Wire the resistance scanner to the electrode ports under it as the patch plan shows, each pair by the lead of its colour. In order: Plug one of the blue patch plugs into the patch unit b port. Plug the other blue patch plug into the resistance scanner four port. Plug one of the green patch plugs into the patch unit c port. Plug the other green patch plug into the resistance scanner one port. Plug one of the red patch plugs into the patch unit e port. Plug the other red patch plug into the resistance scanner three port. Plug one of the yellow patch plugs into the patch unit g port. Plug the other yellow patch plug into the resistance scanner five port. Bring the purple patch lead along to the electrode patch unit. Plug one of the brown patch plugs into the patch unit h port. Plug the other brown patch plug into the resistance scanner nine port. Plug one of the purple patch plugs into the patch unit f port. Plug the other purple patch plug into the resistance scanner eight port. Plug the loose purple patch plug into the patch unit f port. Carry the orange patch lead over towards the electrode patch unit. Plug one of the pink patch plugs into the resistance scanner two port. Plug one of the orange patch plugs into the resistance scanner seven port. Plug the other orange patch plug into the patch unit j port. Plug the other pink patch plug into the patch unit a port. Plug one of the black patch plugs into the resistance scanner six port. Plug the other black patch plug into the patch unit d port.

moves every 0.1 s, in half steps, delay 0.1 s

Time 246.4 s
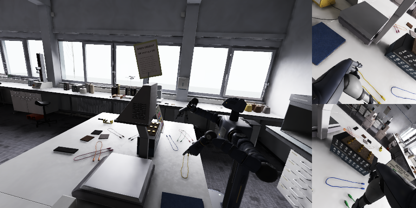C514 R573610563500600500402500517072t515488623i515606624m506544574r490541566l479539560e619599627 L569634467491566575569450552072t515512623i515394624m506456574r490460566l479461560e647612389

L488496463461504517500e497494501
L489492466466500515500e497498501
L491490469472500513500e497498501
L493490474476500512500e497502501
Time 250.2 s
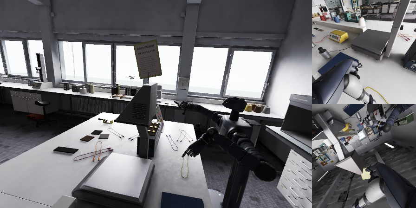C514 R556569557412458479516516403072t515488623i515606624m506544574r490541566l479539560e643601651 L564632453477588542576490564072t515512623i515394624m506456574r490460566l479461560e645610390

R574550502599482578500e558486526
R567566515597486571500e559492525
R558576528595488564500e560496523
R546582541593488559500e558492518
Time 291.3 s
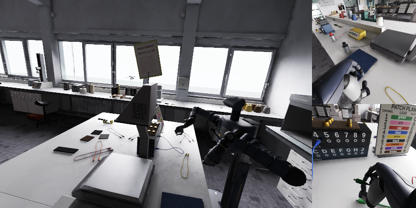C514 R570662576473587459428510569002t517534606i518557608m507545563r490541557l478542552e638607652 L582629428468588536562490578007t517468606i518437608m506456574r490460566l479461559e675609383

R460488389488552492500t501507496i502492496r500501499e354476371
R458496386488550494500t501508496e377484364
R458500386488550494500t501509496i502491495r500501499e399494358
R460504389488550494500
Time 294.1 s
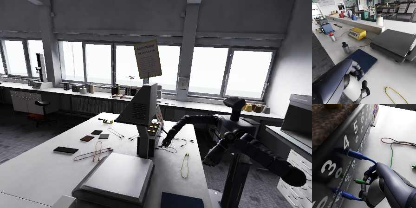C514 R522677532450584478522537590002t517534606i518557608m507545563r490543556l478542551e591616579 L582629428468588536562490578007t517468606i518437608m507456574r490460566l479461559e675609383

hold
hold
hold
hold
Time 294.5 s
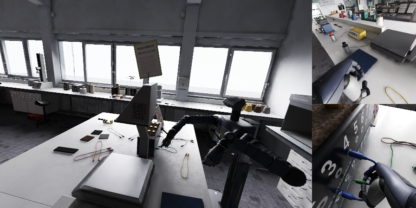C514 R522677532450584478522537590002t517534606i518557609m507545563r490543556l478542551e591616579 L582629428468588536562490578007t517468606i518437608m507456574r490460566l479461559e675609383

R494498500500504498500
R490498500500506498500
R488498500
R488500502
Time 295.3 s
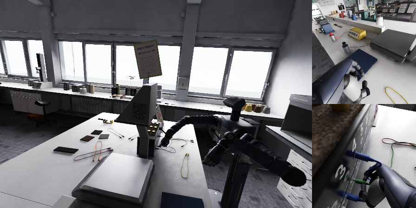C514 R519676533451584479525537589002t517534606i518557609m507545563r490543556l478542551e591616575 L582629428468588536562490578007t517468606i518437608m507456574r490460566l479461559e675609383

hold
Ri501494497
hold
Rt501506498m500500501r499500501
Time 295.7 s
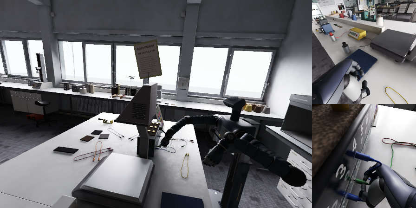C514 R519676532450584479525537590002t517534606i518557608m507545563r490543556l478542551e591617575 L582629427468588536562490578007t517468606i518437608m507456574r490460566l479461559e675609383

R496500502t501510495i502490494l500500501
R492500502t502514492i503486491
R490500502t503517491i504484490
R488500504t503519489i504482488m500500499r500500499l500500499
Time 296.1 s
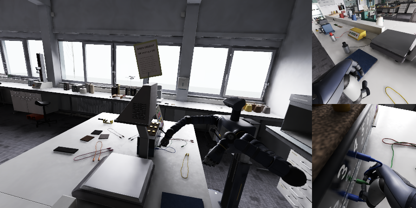C514 R518676532451584479525537590001t516535606i519556608m507545564r489543557l478542552e591617575 L582629427468588536562490578007t517468606i518437608m507456574r490460566l479461559e675609383

R486500506t504521488i505481487
R484500505t504521487i505480486
R482500505
R478502507
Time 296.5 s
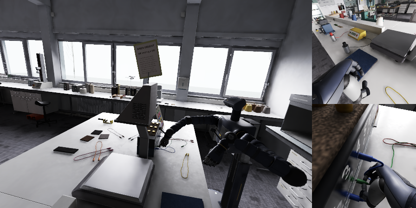C514 R517676532451584479525537590000t516535606i518557608m507545563r490542556l478542551e591617573 L583629427468588536562490578007t517468606i518437608m507456574r490460566l479461559e675609383

R478502507
R480502507
R480500507
hold
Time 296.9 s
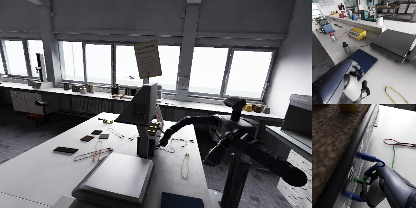C514 R516676533451584479525537589000t515536605i518557608m507545563r490542556l478542551e591617572 L583629427468588536562490578007t517468606i518437608m507456574r490460566l479461559e675609383

R486500508
R492500506
R494500506
hold
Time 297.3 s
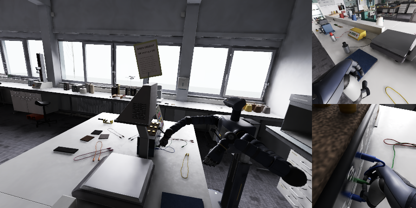C514 R516676533450584479525537590000t515536605i518557608m507545563r490542556l478542551e591617572 L583629427468588536562490578007t517468606i518437608m507456574r490460566l479461559e675609383

hold
R496500502
R498500500500500500500t504515492i503485490m500500502r500500502l501500501
R498500500t503505497i501496496m500499507r500499504l501499503
R500500500t502497500i499505499m500499508r500499506l501498507
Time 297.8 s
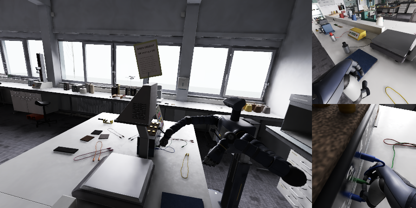C514 R516676533450584479525537589000t515536606i519557608m507545563r490542557l478542551e591617573 L582629428468588536562490578007t517468606i518437608m507456574r490460566l479461559e675609383

R508496498t502495501i499506500m500500506r500499504l500498504
R524490497i499506500m500500505
R558482490i499504500m500500502r500500502l500500502
R589472485i500501500m500500502
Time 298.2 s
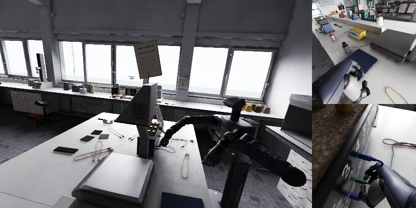C514 R519675532450584479525537590007t518531606i518562608m507544572r490541562l478540557e591616575 L582629427468588536562490578007t517468606i518437608m507456574r490460566l479461559e675609383

R607462486506496500500t500501500i500499500r500500502
R608454492516490499500r500500502l501500501
R596442509530480499500e503444518
R577432529542470499500r500499501e510406510
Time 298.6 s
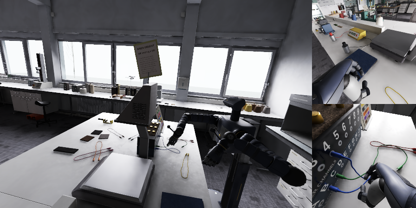C514 R540667529450585482521533592007t518531607i518563608m507544574r490541564l478540559e591610584 L582629428468588536562490578007t517468606i518437608m507456574r490460566l479461559e675609383

R564430554540466497500r500499501l500499501e521378521
R557434578532466497500e538368545
R546446602518470499500e547402586
R536458615506472498500e556444622
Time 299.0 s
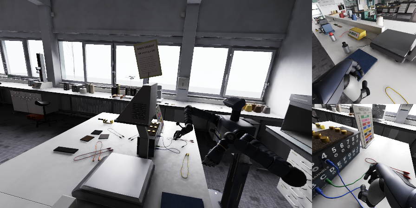C514 R554653540452588493497506600007t518532607i518563608m507544574r490540566l478539560e596587590 L582629427468588536562490578007t517468606i518437608m507456574r490460566l479461559e675609383

R530464619500474496500e567470640
R530464617498476498500e581484641
R532464613498476498500
R532462611498474498500
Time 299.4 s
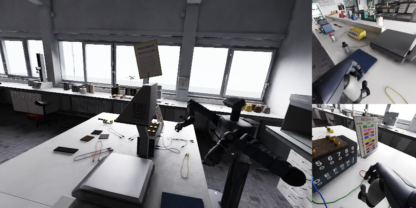C514 R562645565455588485478505597007t518532607i518563608m507544574r490540566l478539560e610578619 L582629428468588536562490578007t517468606i518437608m506456574r490460566l479461559e675609383

R530464613498474498500
R530464615498474500500
R532462613498466498500
R532462605496460498500
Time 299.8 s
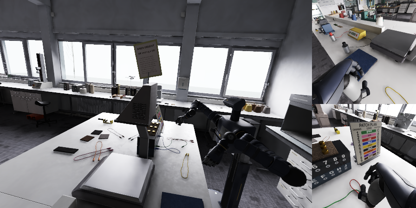C514 R569636589460588475458507591007t518532607i518563608m507544574r490540566l478539560e638587648 L582629428468588536562490578007t517468606i518437608m507456574r490460566l479461559e675609383

R527468581496460498500
R518476555498468498500
R507486526500482500500
hold
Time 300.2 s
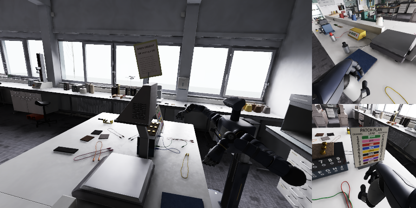C514 R575629607470588463435510575007t518532607i518563608m507544574r490540566l478539560e663606659 L583629428468588536562490578007t517468606i518437608m506456574r490460566l479461559e675609383

hold
hold
hold
B500500493
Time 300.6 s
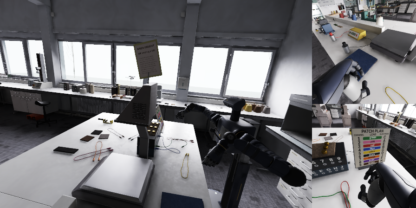C514 R575629608471588462433510574007t518532607i518563608m507544574r490540566l478539560e664608660 L582629427468588536562490578007t517468606i518437608m507456574r490460566l479461559e675609383

B500500482
L498500502 B500500467
R502500504 B500500455
B500500445
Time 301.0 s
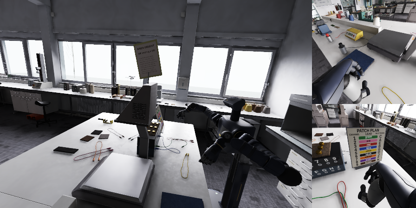C514 R580629613469588464437510577007t518532607i518563608m507544574r490540566l478539560e671608661 L577629433470588538566490575007t517468606i518437608m507456574r490460566l479461559e668609384

B500500437
L500500502 B500500430
R502500500 B500500426
B500500425
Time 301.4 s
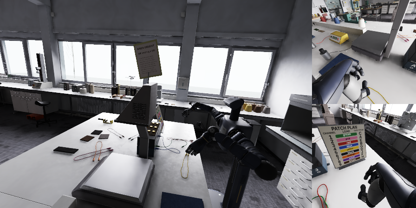C514 R599629634463588470453510588007t518532607i518563608m507544574r490540566l478539560e697608663 L563629457478588543578490561007t517468606i518437608m507456574r490460566l479461559e642609391

B500500426
B500500429
B500500435
B500500444
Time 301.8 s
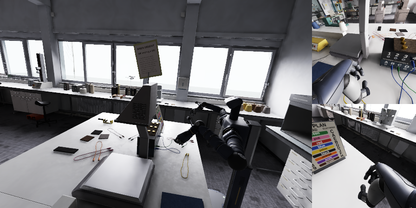C514 R626629652457588479473510596007t518532607i518563608m507544574r490540566l478539560e729608658 L552629488488588546590490542007t517468606i518437608m507456574r490460566l479461559e614609406

B500500454
B500500466
R497500499 L501500497 B500500478
L500500496
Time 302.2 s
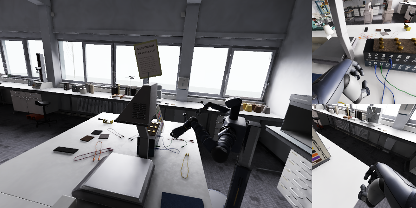C514 R644629660454588485486510599007t518532607i518563608m507544574r490540566l478539560e748608652 L548629507494588548595490530007t517468606i518437608m507456574r490460566l479461559e598609418

R496500498
hold
hold
hold
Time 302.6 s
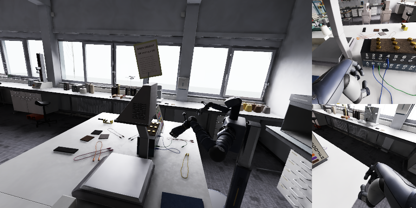C514 R647629661454588486489510599007t518532607i518563608m507544574r490540566l478539560e750608651 L548629510495588548596490527007t517468606i518437608m507456574r490460566l479461559e597609420

hold
L506504506499488503500
L511510512498474504500
L517516522496460508500
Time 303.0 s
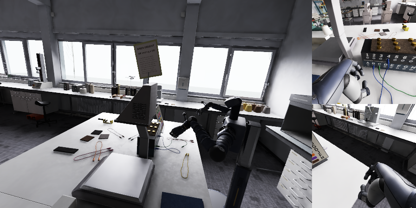C514 R647629661454588486489510599007t518532607i518563608m507544574r490540566l478539560e750608651 L548629510493588548595491531007t517468606i518437608m507456574r490460566l479461559e596609420

L523520531494448509500
L530524538494444509500
L535528546494442506500e422426624
L545538561497442502500e428414659
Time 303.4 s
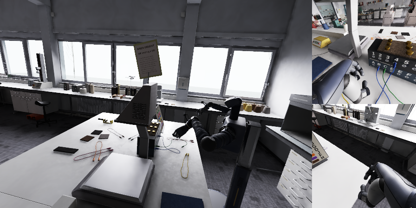C514 R647629661454588486489510599007t518532607i518563608m507544574r490540566l478539560e750608651 L552634516472588538578498562007t517468606i518437608m507456574r490460566l479461559e584598433

L554546574498442501500e445408688
L559548581498440501500e468418701
L560546583499440498500e496434700
L560548583501442497500e519452687
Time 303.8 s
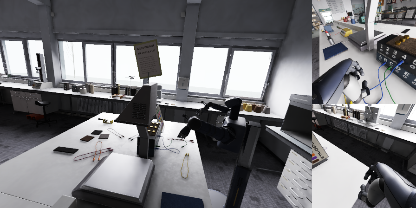C514 R647629661454588486489510599007t518532607i518563608m507544574r490540566l478539560e749608651 L563643530457588521544500590007t517468606i518437608m507456574r490460566l479461559e572580472

L558548579502442499500e535472671
L557550578502440499500e534506648
L555550576502442499500
L546552565502442499500
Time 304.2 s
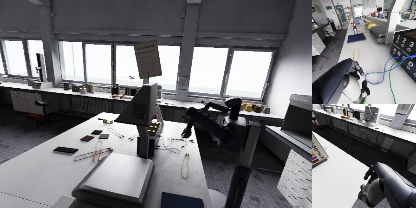C514 R647629661454588486489510599007t518532607i518563608m507544574r490540566l478539560e749608651 L575654547452588500501500600007t517468606i518437608m507456574r490460566l479461559e578574510

L534552552503442498500
L524554539503442498500e497568543
L517552529502444499500e494568531
L512544521502454499500
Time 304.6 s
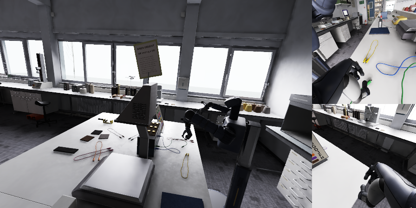C514 R647629661454588486489510599007t518532607i518563608m507544574r490540566l478539560e749608651 L584665558457588480458500591007t517468606i518437608m507456574r490460566l479461559e580588526

L508530516502468499500
L504516509502484499500
hold
hold
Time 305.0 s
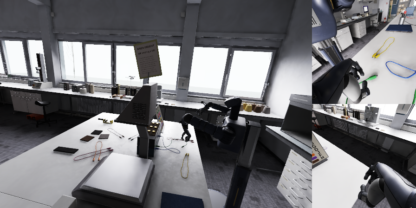C514 R647629661454588486489510599007t518532607i518563608m507544574r490540566l478539560e750608651 L586672562463588470436500577007t517468606i518437608m507456574r490460566l479461559e580596530

hold
L492528474t500503500i500497500
L488554453500502500500
L487554458t500503500
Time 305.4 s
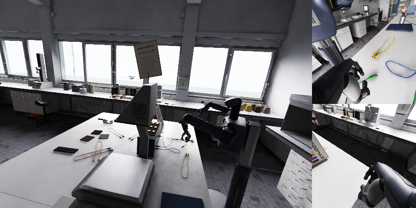C514 R647629661454588486489510599007t518532607i518563608m507544574r490540566l478539560e750608651 L586674560463588470436500577007t517469606i518437607m506456574r490460566l479461559e579597528

L488540479
L494528494
L498520501
L501512502
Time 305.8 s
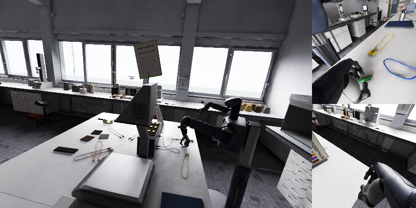C514 R647629660454588486489510599007t518532607i518563608m507544574r490540566l478539560e750608651 L583684554463588470437500578011t517472606i518434608m506456574r490460566l479461559e576601526

L500506500
L499502498
hold
hold
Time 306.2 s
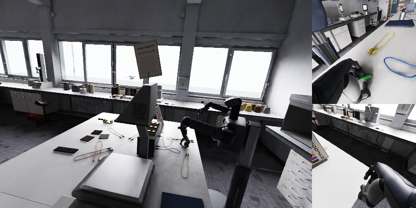C514 R647629661454588486489510599007t518532607i518563608m507544574r490540566l478539560e750608651 L583686554463588470437500578011t518472606i518435607m506456574r490460566l479461559e576603526

Lt500496501i500504501
hold
Lt500496500i500505500
Li500505500
Lt499498500i500505500
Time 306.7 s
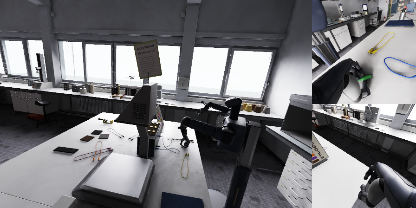C514 R647629661454588486489510599007t518532607i518563608m507544574r490540566l478539560e750608651 L583686554463588470437500578006t518468607i518438608m506456574r490460566l479461559e576603526

Lt500498500i501505500
Lt500501500i500501500
L498500501t500498498i501503498m500500499r500500499
L498492501t500494496i501506496m500500497r500500497l501500498
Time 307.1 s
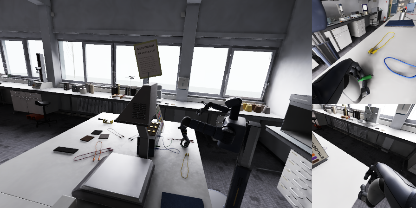C514 R647629661454588486489510599007t518532607i518563608m507544574r490540566l478539560e750608651 L583686554463588470437500578003t518467607i519442608m507456574r490460566l479461559e576603526

L500478500t500493496
L502460499t500497499i500503498m500500497r500500497l501500497
L501454497t500499500i500502499m500500497r500500497
L499468498m500500497l501500497
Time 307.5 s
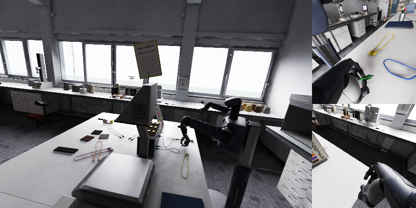C514 R647629661454588486489510599007t518532607i518563608m507544574r490540566l478539560e750608651 L583681554463588470437500578001t518466605i519443607m507456571r490460563l479461557e576600525

L500490500m500500497r500500497
Lt500497499i501505499m500500497l500500498
hold
L499496498501502502500m500500497r500499498l500499499
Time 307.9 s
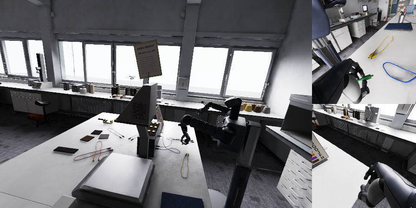C514 R647629661454588486489510599007t518532607i518563608m507544574r490540566l478539560e750608651 L583677554463588470437500578002t518466606i518442608m507456567r490460560l479461554e576597524

L494478492501508502500
L486454483503516501500
L473430467503526501500t501496498m500499499r499499499l500499499
L461418452503534501500e495428438
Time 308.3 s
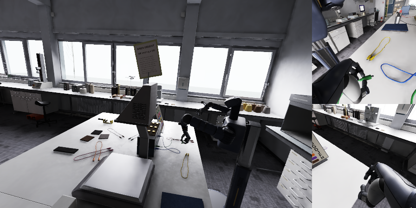C514 R647629661454588486489510599007t518532607i518563608m507544574r490540566l478539560e750608651 L582672553461588474442499582002t518466606i519443608m507456564r491460558l479460553e575593521

L448436433503536501500i501505497r500499499l500499499
L437462417501536502500t501495498i501506497r500499499l500499499
L429480408501534502500t501494497i501507496
L428490406503532501500t500493496m500500499r500499499
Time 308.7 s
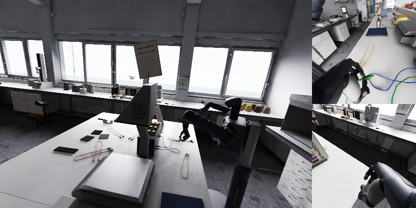C514 R647629661454588486489510599007t518532607i518563608m507544574r490540566l478539560e750608651 L570659539455588487466496594002t518466606i519443608m507455563r490459557l478459552e573580503

L430494405503532501500t500492496i501508496r500499499
L429492408501532502500t501491496i502508495e507494377
L420488419503532501500e517498381
L410486433503534498500e520512386
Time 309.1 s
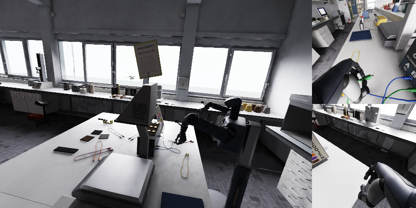C514 R647629661454588486489510599007t518532607i518563608m507544574r490540566l478539560e750608651 L555657520453588501490494599001t518466606i519444608m507455563r490458556l478458551e572578476

L407486454502532496500e513532407
L408488474501524497500e504540437
L420494491500514500500e495536474
L433500504500506500500
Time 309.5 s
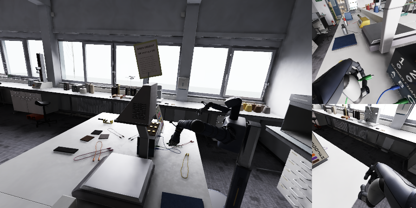C514 R647629660454588486489510599007t518532607i518563608m507544574r490540566l478539560e750608651 L535654510457589513512491599001t518466606i520444608m507455563r490457556l478458551e575584456

L443502512
L450502512
L460502508t501493496i500507496
L472500504t501494497i500506497e494510509
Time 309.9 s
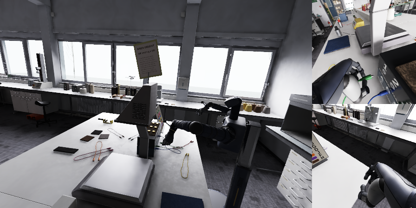C514 R647629661454588486489510599007t518532607i518563608m507544574r490540566l478539560e750608651 L523654511458590514515491598001t518466606i520444608m507455563r490457556l478458551e573587459

L486500500t501497498i500504498l500500499e497510502
L494500499t500497499e499506498
Lm500500501l501500500
hold
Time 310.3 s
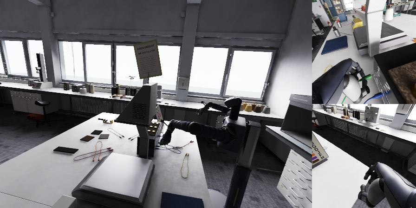C514 R647629661454588486489510599007t518532607i518563608m507544574r490540566l478539560e750608651 L518654512458590515515491598002t519466606i518443608m507455563r490457556l478458551e572588460

hold
hold
hold
hold
hold
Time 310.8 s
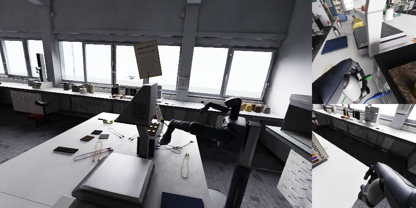C514 R647629661454588486489510599007t518532607i518563608m507544574r490540566l478539560e750608651 L518654512458589515515491598002t518466606i518443608m507455563r490457556l479458551e572588460

hold
hold
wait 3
L494498502500504500500
L488498503498508501500
